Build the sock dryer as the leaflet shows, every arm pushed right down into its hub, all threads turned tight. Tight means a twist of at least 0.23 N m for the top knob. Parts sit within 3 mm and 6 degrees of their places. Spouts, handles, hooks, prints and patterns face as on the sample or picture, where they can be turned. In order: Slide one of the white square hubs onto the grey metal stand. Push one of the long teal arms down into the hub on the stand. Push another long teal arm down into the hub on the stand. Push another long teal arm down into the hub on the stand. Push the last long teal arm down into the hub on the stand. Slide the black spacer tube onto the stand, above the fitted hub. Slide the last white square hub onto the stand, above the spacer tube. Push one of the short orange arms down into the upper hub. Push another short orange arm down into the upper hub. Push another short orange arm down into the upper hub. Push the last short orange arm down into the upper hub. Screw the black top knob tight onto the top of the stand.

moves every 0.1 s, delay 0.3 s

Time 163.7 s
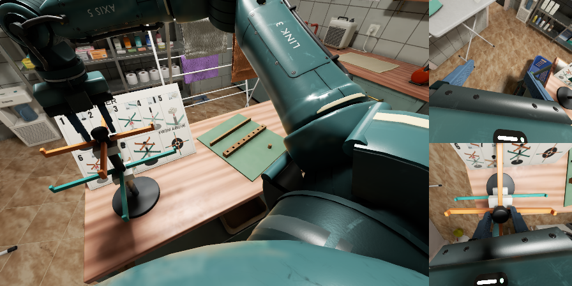C544 R431566327500600500574500567042e505502334 L356557217438564546559500580110e424516125 E457544

R500500500500448500500
R500500500500448500500e499505502
R500500500500448499500
R500500500500448499500
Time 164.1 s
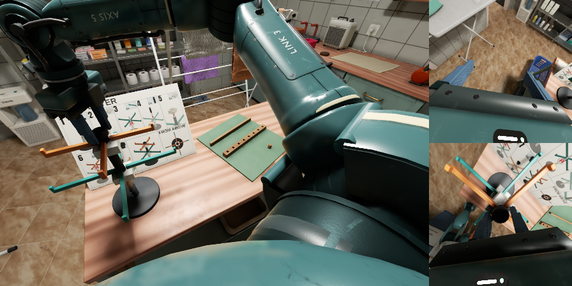C544 R431566327500600500504500600042e505507337 L356557217438564546559500580110e424516125 E457544

R500500500500448500500
R500500500500448500500
R500500500499448500500
R500500500499448500500
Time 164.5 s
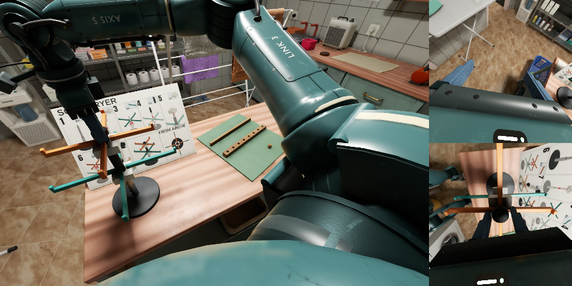C544 R431566327501600500432500574042e505510338 L356557217438564546559500580110e424516125 E457544

R500500500500448500500e499504501
R500501499500447500500
R500500499500448500500
R500500500500448500500
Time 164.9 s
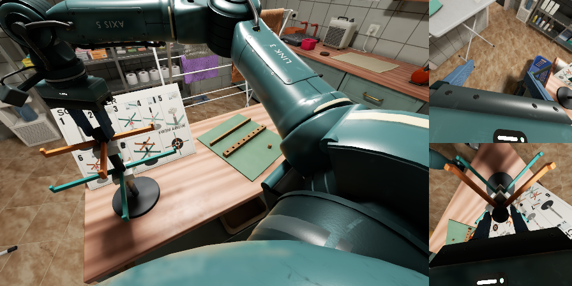C544 R431565327500600499400500505042e505514340 L356557217438564546559500580110e424516125 E457544

R500500500500460500500
R500500500500480500500
hold
hold
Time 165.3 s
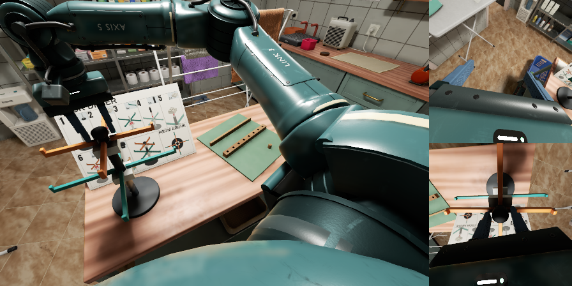C544 R431565327500600500427500432042e505516341 L356557217438564546559500580110e424516125 E457544

R500500500500501500483
hold
hold
hold
